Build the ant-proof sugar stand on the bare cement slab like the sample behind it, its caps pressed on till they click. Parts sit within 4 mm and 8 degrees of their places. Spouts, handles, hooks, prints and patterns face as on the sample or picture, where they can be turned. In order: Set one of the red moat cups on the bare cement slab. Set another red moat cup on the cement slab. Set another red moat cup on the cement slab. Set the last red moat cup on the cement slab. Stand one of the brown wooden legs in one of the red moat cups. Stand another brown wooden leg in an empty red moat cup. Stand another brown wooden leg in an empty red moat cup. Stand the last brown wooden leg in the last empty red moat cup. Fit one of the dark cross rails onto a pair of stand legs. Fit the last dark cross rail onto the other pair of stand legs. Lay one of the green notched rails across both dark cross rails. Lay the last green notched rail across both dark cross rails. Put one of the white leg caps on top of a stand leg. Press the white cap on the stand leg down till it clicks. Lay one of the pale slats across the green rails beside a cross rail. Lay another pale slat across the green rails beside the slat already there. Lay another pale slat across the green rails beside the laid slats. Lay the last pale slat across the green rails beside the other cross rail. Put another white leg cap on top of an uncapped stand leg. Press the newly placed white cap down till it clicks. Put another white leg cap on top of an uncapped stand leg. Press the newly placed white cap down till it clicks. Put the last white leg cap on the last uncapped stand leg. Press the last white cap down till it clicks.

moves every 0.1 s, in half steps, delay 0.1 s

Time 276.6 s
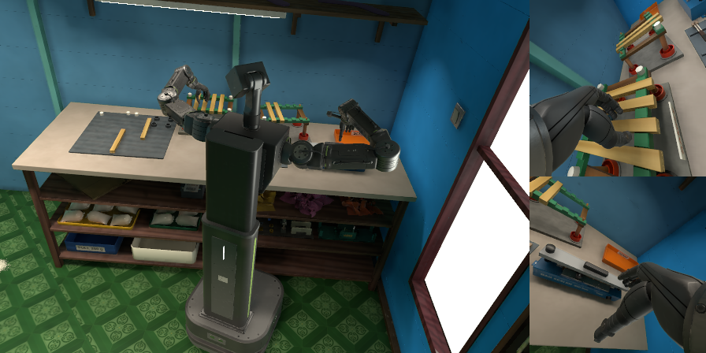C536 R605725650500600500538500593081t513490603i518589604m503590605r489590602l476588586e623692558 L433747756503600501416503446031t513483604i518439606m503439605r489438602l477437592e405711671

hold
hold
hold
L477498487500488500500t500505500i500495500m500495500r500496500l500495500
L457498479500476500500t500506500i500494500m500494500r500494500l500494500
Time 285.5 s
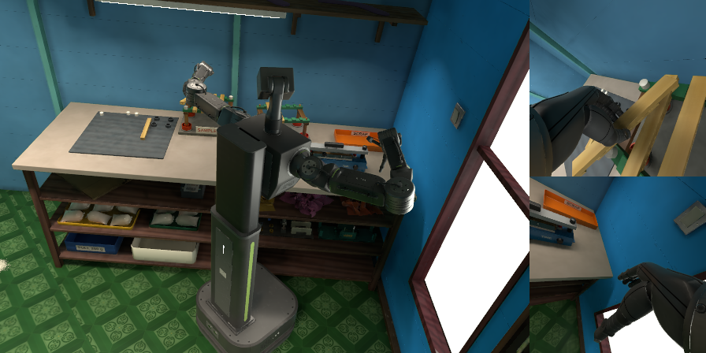C536 R644725586500600500577500564081t513490603i518589604m503590605r489590602l476588586e616692494 L424744769500600500586500449019t512479605i517447605m503448605r490450602l476450592e440701682

B501497486
Lm500501500r500502499
hold
hold
hold
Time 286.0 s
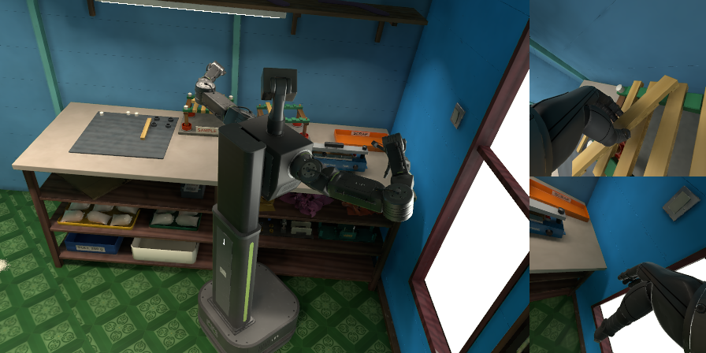C536 R645725580500600500579500561081t513490603i518589604m503590605r489590602l476588586e614692491 L432745772501600500584500446019t512479605i517447605m503447605r489450602l476450592e443701683

hold
hold
hold
L522498495500512500500
L546498493500524500500
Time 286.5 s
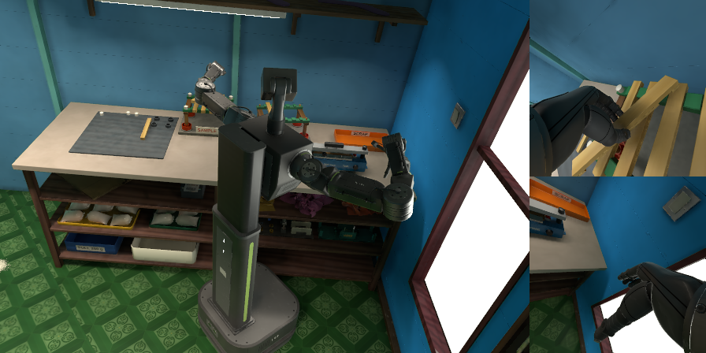C536 R645725580500600500579500561081t513490603i518589604m503590605r489590602l476588586e614692491 L432745772500600500584500445019t512479605i517447605m503447605r489450602l476450592e443701683

L571498488500534500500
L581496487500540500500
L587496487500546500500
L585498487500548498500
L585498487500550498500
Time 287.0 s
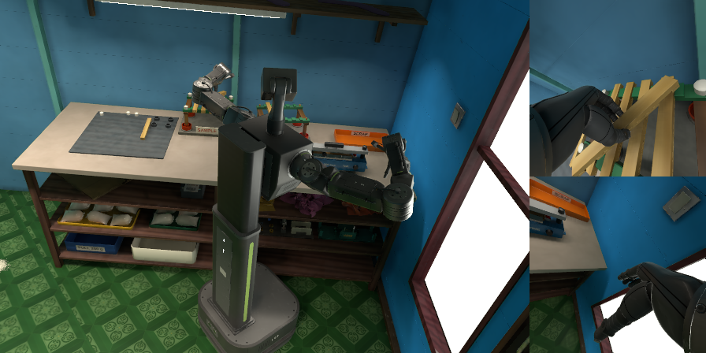C536 R645725580500600500579500561081t513490603i518589604m503590605r489590602l476588586e614692492 L447744771500600500566500425019t512479605i517447605m503447605r489450602l476450592e440698680

L581498487500550498500
L579496488500548498500
L579498488500548498500
L577498488500550500500
L577498488500550500500
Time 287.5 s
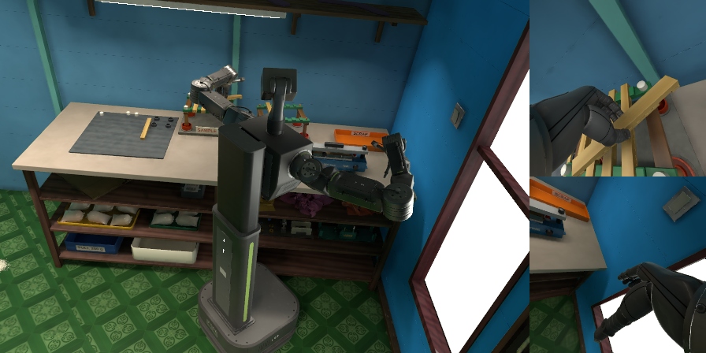C536 R645725580500600500579500561081t513490603i518589604m503590605r489590602l476588586e614692492 L463745769500600500539500408019t512479605i517447605m503447605r489450602l476450592e438698679

L573496488500550498500
L573496490500548498500r500501500
L571498490500548498500
L571498490500548500500
L571498490500548500500
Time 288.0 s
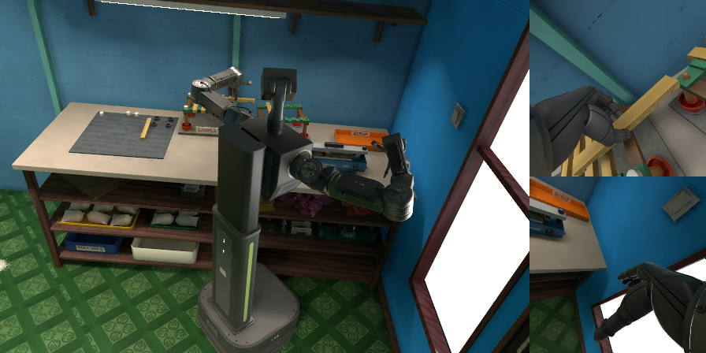C536 R645725580500600500579500561081t513490603i518589604m503590605r489590602l476588586e614692491 L481745767500600499500499400019t512479605i517447605m503447605r489449603l476450592e440699680

L573498490502550500500
L571498490502550498500t500491498r500503499
L571496488500548498500
L571498488500548498500
L571498490500548500500
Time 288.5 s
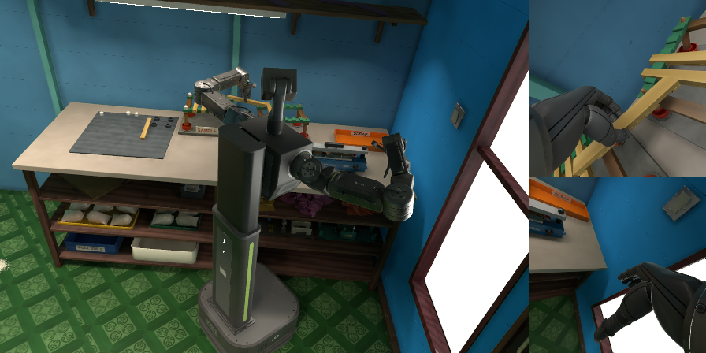C536 R645725580500600500579500561081t513490603i518589604m503590605r489590602l476588586e614692491 L494745765500600500468500405019t512479605i517447605m503447605r489449602l476450592e442700682

L571500490500550500500
L571498490500548500500
L573498488500548498500
L575498488500548498500
L575500488500550498500
